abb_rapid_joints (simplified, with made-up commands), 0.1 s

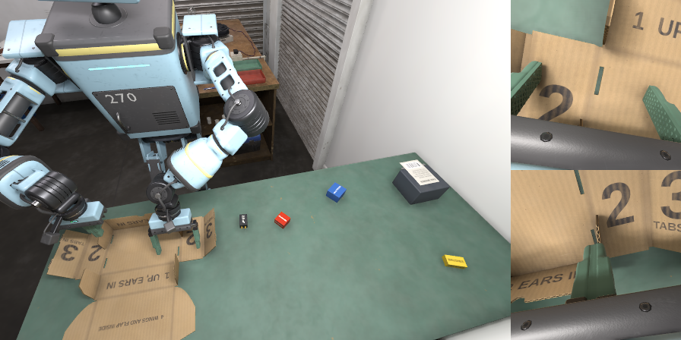R joints 81 29 -76 96 68 -93 63, 471 -127 76, -1 0 -100, 2 -100 0, 0. L joints 102 22 -118 95 53 -59 92, 524 100 18, 40 1 -91, 2 -100 0, 110. Torso joints 471. Base. Camera 867 305 701, -68 9 -73, 14 99 -1
T_ROB_R: MoveAbsJ [81.2,29.4,-76.1,96.4,67.6,-93.0,62.8], v10, fine, tool0;
T_ROB_R: g_MoveTo 0.0;
T_ROB_L: MoveAbsJ [101.6,21.7,-117.8,94.9,53.0,-58.7,92.3], v10, fine, tool0;
T_ROB_L: g_MoveTo 109.9;
Set_torso [470.7];
Set_base [0.0,0.0,0.0];

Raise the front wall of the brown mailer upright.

T_ROB_R: MoveAbsJ [81.3,29.3,-76.1,95.9,67.2,-92.7,62.5], v50, fine, tool0;
T_ROB_L: MoveAbsJ [99.1,22.1,-119.9,98.3,37.9,-60.4,102.7], v150, fine, tool0;
T_ROB_L: g_MoveTo 110.0;
Set_base [-0.1,0.1,0.0];
